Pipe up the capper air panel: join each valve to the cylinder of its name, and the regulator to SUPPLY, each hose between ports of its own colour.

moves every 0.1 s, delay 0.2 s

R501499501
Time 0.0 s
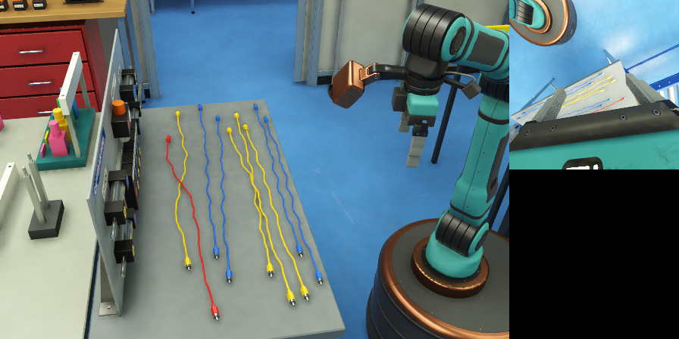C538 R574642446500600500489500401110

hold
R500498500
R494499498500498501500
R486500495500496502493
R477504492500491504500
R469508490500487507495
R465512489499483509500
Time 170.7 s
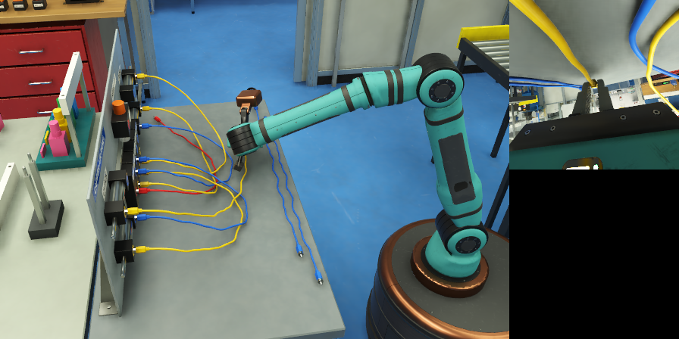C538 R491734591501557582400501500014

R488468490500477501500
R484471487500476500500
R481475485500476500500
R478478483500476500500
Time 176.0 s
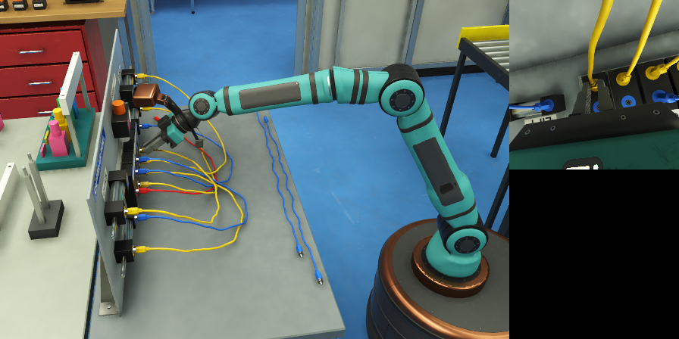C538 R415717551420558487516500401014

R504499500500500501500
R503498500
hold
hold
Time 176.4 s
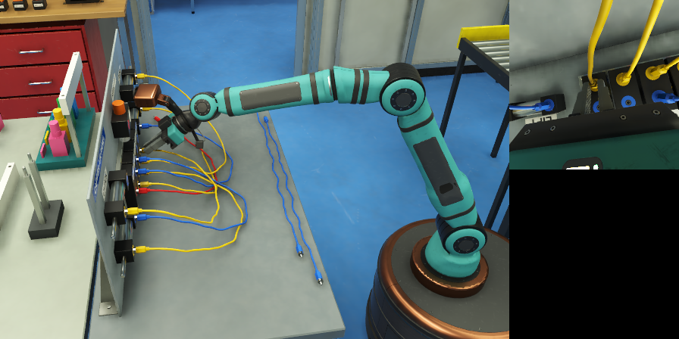C538 R415717551419557487515500401014

R503498500500500499516
hold
hold
hold
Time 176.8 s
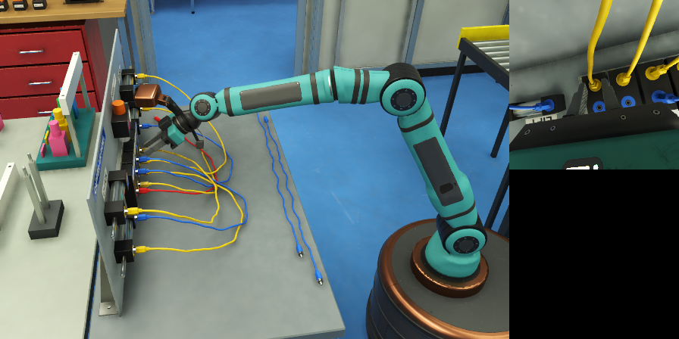C538 R416717551419557487515500401030

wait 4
R503498501
R508495501
R515491503
R525485506500501500500
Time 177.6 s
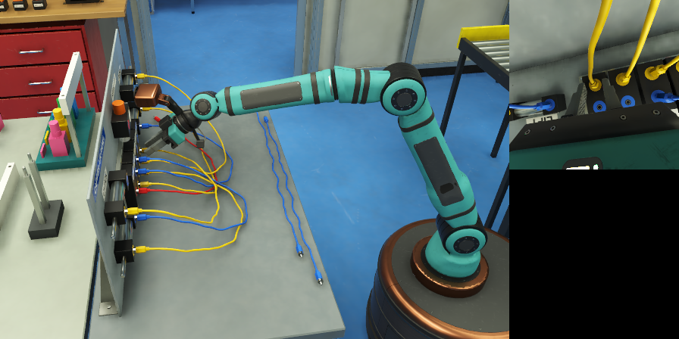C538 R416717552419558487515500401030

R534481511500504500500
R541479517500509500500
R544479523500513500500
R544482530500517500500
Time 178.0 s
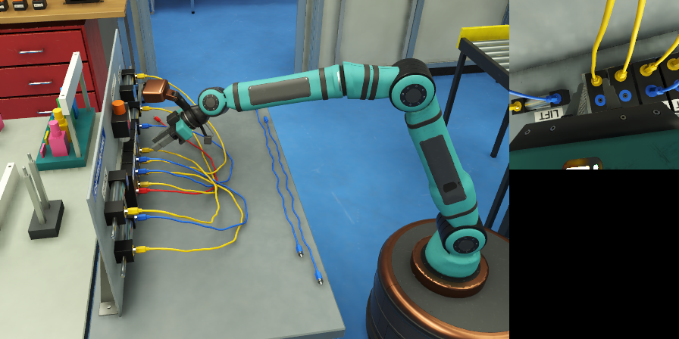C538 R423713554419558489514500401030

R542485536500520500500
R540489540500522500500
R539492543501523500500
R538494545501523500500
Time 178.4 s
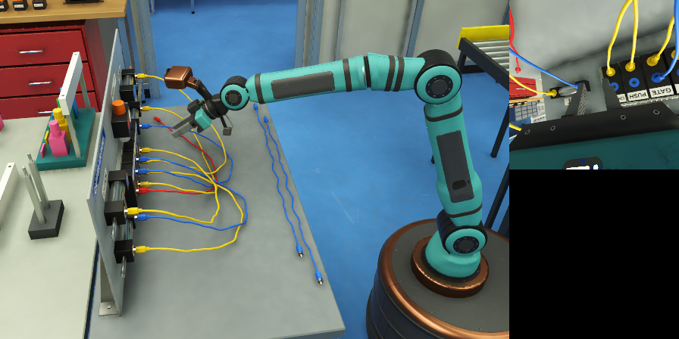C538 R439707563418557504495499400030

R536495546501523500500
R535496547500523500500
R534498547500523499500
R534499548501523499500
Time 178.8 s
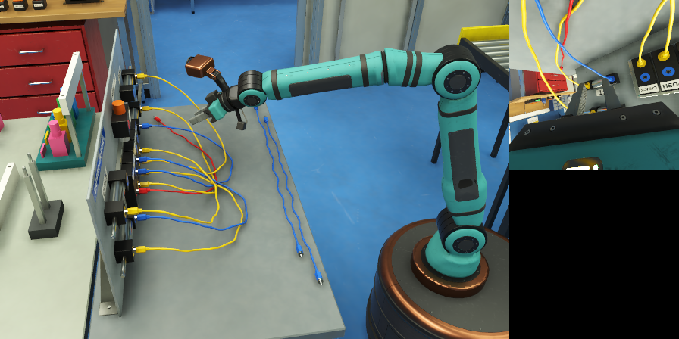C538 R452705579422557526468499405030

R534500548501523499500
R533500549501523500500
R533500548501523500500
R532502549500523500500
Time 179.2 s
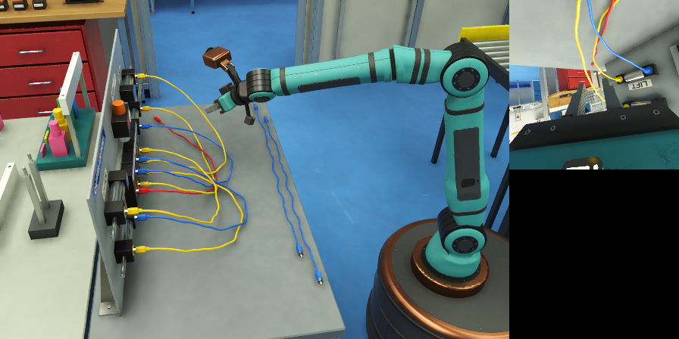C538 R464705595432557546444500417030

R532504549500524499500
R531505549500524499500
R531506549501523499500
R531507549501523499500
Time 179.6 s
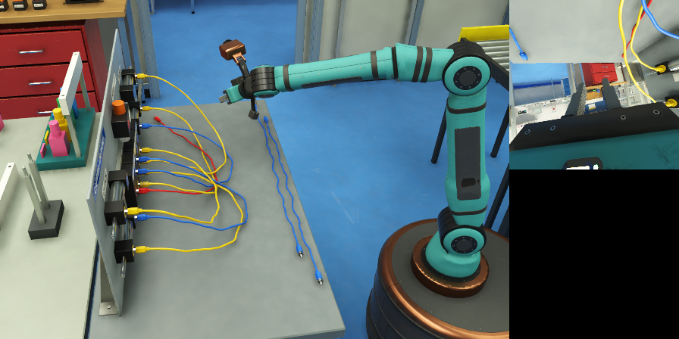C538 R475706612447557562423499436030

R531508549501523499500
R531510549500523499500
R530513548500522500500
R529518547500519500500
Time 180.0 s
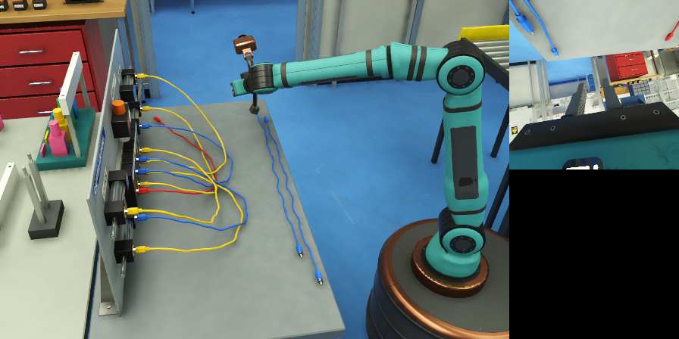C538 R486708630466557575409500459030

R526522543501515500500
R521523535501510499500
R516522525500506499500
R510515513
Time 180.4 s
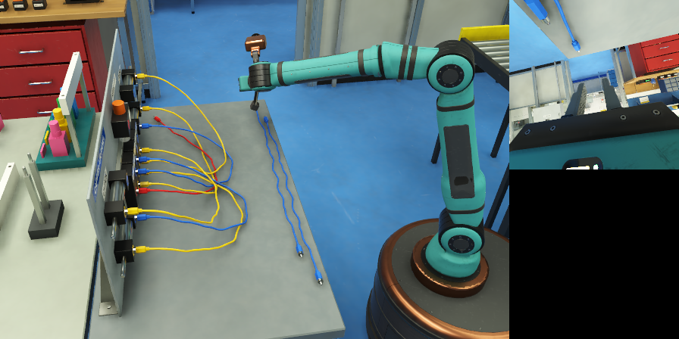C538 R496714646484557580402499481030

R505507505
R502501501
hold
hold
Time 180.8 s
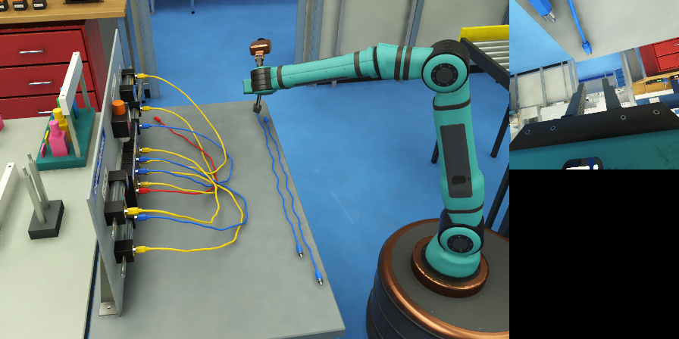C538 R500721653489558581401500486030

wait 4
R501498498
R501498497
hold
hold
hold
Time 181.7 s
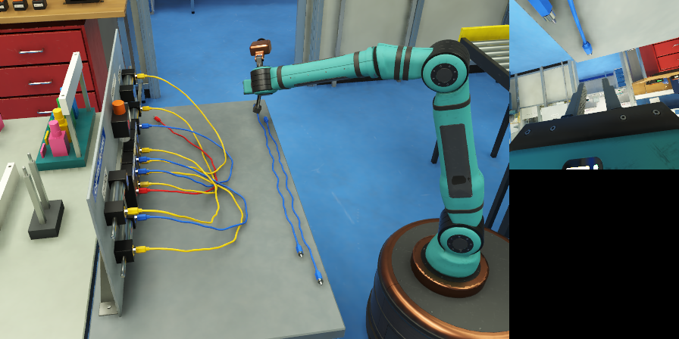C538 R500721653489558581401500486030

R501502500
R500506500501500500497
R500517501
R500527500500499500500
R501533500
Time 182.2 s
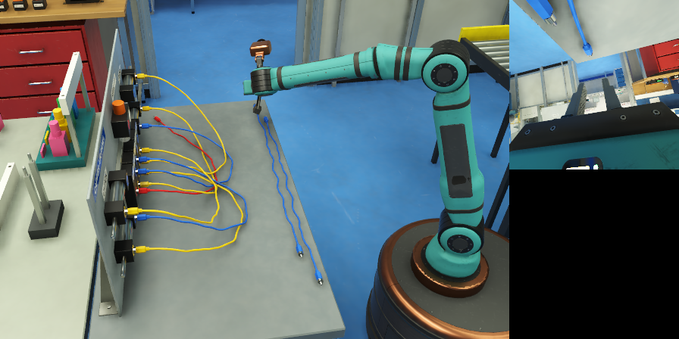C538 R500722653489557581401500486027

R501532500
R501527499
R501520499
R501511499
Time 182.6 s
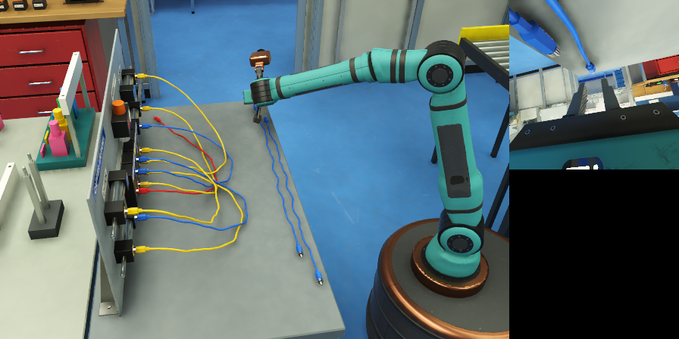C538 R499733653488557581401500486027

R501505499
hold
hold
R501498499500500500473
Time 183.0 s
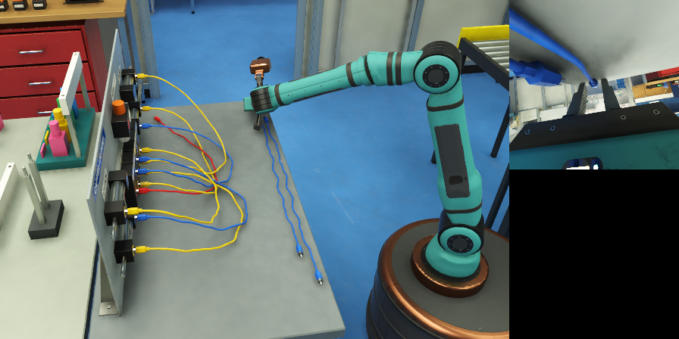C538 R499739653488557581401500486027

hold
hold
hold
hold
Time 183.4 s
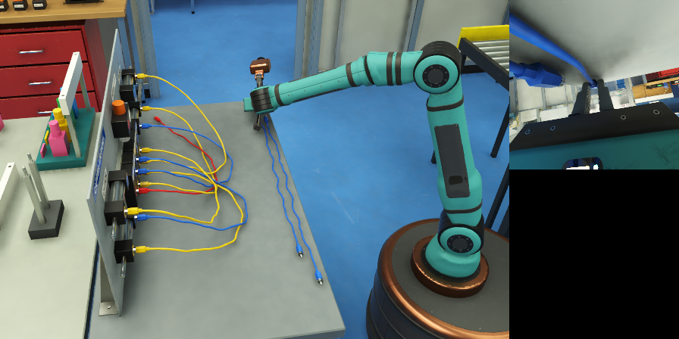C538 R499739653488558581401500486014

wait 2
R501496499
R501490499
R500482498500498500500
R498471496500494500500
R496461493501490500500
R492454487501485501500
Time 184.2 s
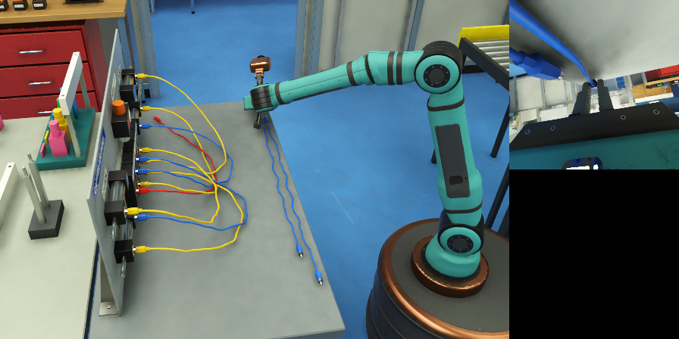C538 R499736653488558581401500485014

R487453481500481501500
R482454476500479501500
R478458472500478500500
R475461468500478500500
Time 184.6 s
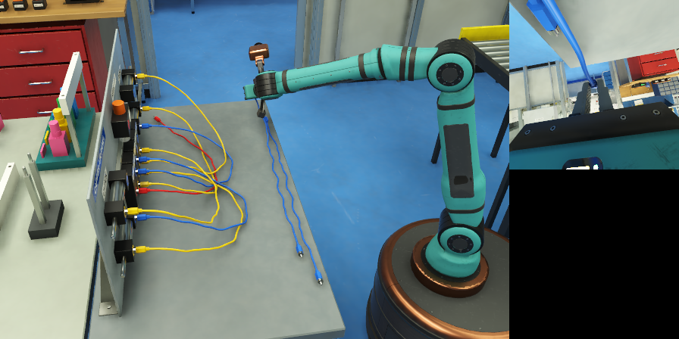C538 R497722650475557578405500469014

R473464466500477501500
R471466465500477501500
R470468464500477501500
R469470463500477501500
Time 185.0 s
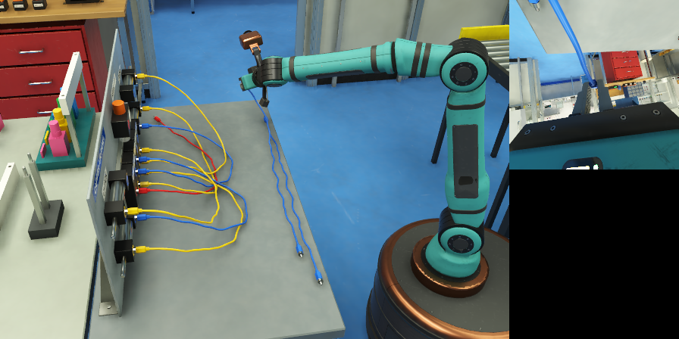C538 R488708639456557569416501445014

R469471462500477501500
R469472463499478501500
R468473462499478501500
R467474462499477500500
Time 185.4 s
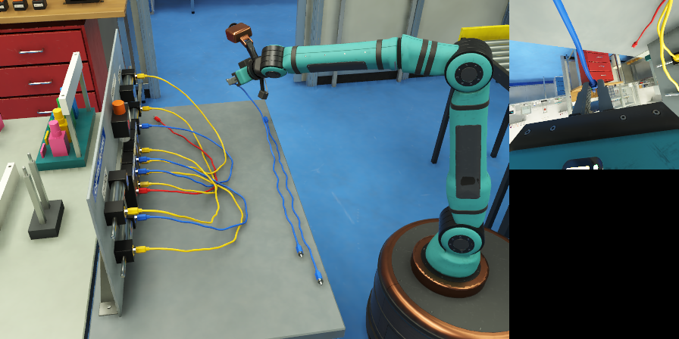C538 R477698627438557554435501424014

R466476462500477500500
R465477462500477501500
R464478462500477501500
R464478462499477501500
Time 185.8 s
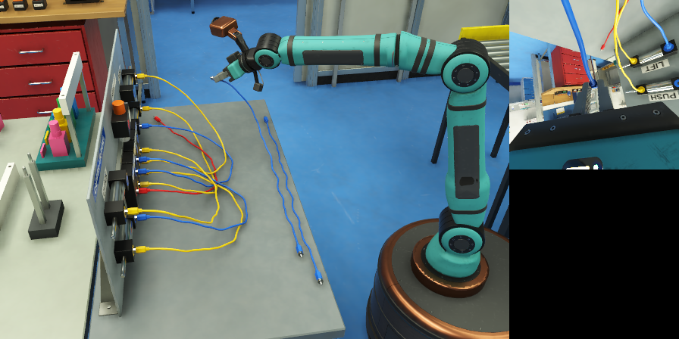C538 R465689614426558535457501410014

R463479463499477500500
R462481463499477500500
R461482463499477501500
R458485463499479501500
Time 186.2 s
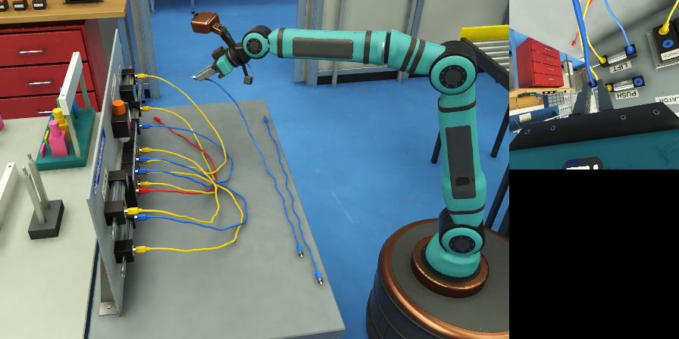C538 R452681601419557514483501401014

R456487464499482501500
R454491467500487500500
R456494471500492500500
R464498478
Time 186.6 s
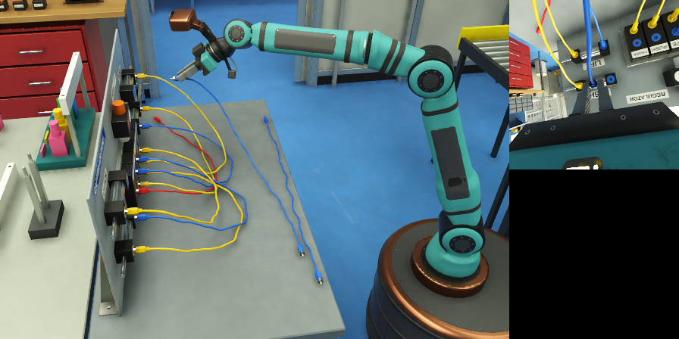C538 R438676588418557493509500400014

R474500485
R486499493
R494499497
hold
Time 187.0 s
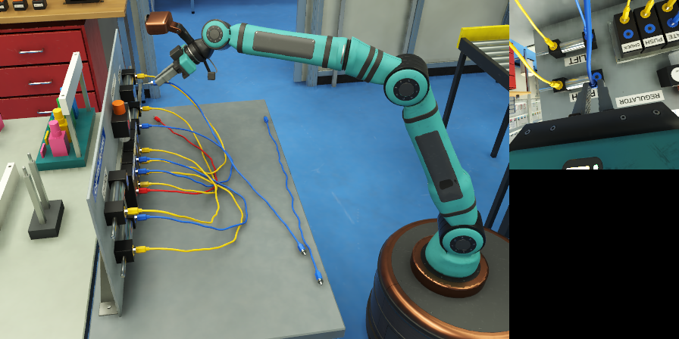C538 R424675580419558488516500401014

hold
hold
R501499499
hold
